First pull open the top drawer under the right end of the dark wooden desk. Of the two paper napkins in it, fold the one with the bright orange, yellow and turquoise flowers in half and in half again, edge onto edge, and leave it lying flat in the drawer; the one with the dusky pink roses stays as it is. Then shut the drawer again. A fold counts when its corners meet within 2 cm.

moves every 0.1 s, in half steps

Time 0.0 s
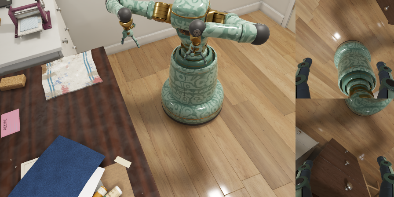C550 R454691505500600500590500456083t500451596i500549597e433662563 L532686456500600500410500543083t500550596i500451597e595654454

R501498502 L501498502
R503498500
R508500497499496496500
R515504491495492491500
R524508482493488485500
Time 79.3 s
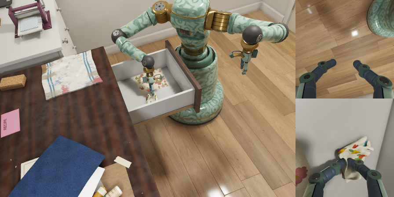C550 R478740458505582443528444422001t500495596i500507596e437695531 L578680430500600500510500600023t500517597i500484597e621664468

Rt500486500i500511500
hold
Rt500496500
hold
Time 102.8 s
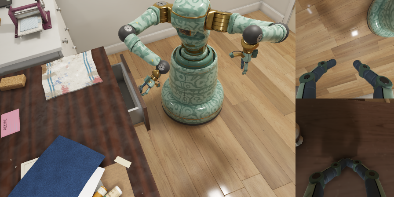C550 R463722443429560463546500411000t500498595i500504596e453671501 L578680430500600500510500600023t500517597i500484597e621664468

R415514472484498528500t500506498i500487494
R414514474485498527500t500505498i500489495
R416512474488496524500t500504499i500490496
R427510478491496517500t500504498
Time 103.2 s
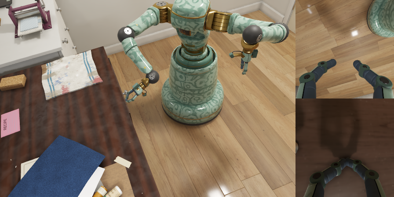C550 R445724437420540456548500412000t500498595i500504597e452675502 L578680430500600500510500600023t500517597i500484597e621664468

R439506484493498513500t500505497i500488494
R456502489t500503498i500491495
R467500490t500505498i500489495e496518505
R474498492t500504499i500491496
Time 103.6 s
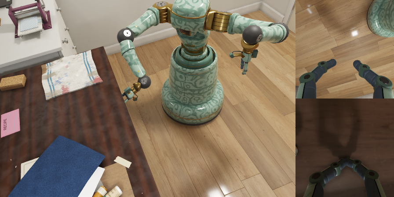C550 R435725433418534454549500413000t500497596i500504597e450678504 L578680430500600500510500600023t500517597i500484597e621664468

R478498494t500505498i500490495
R486498498t500506497i500489494
Rt500506497i500487493
R492498499t500507496i500485492
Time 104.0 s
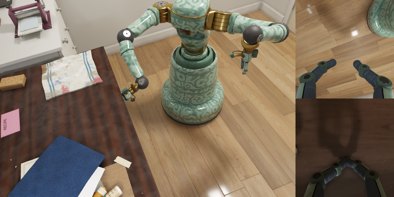C550 R433725432418534454549501413000t500498595i500504597e450679504 L578680430500600500510500600023t500517597i500484597e621664468

Rt500508496i500484491
R494498499i500483491
R509494505t500505498i500488494
R530492512t500497500i500499498
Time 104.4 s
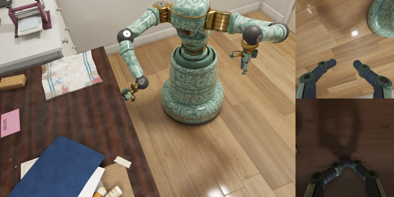C550 R433725433418534454549501413000t500498595i500504597e450678504 L578680430500600500510500600023t500517597i500484597e621664468

R557488521t500487501i500510500
R574482526t500493501i500506500
R579482530t500484501i500516501 L500498503
R576484529t500495500i500507500
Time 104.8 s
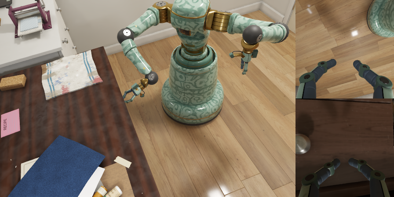C550 R447722437418534454549500413014t500487597i500512597e451677503 L578680430500600500510500600023t500517597i500484597e621664468

R564488524t500488500i500513500e516494485
R548490519i500509500e516494485
R526494510
R506496505
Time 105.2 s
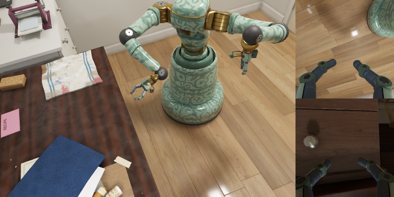C550 R457720441418534454549500413037t500475597i500523597e454676500 L578680430500600500510500600023t500517597i500484597e621664468

R500498503
Ri500501500
hold
hold
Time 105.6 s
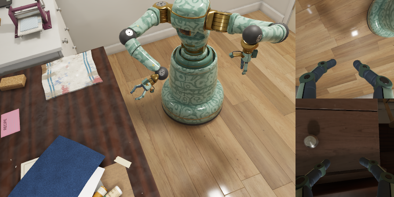C550 R458720441418534454549500413039t500475597i500525597e454675500 L578680430500600500510500600023t500517597i500484597e621664468

hold
hold
hold
hold
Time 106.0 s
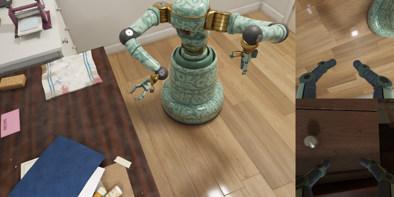C550 R458720441418534454549500413039t500475597i500525597e454675500 L578680430500600500510500600023t500517597i500484597e621664468

done
